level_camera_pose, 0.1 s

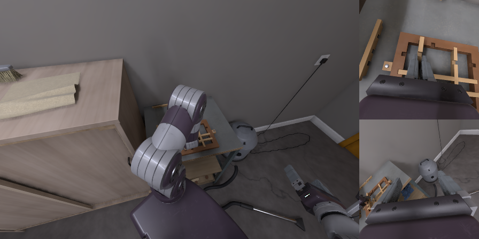R 444 493 151, 28 45 85, 87 24 -42, 94. L 10 665 461, -16 71 69, 97 0 23, 11. Base. Head 47 49. Camera 1509, 0 76 65, 100 0 0
R611623288528545585587524458094 L502666365484571569597500523011 B500500500 E500500

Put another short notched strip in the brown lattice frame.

L502669365484571569597500523000
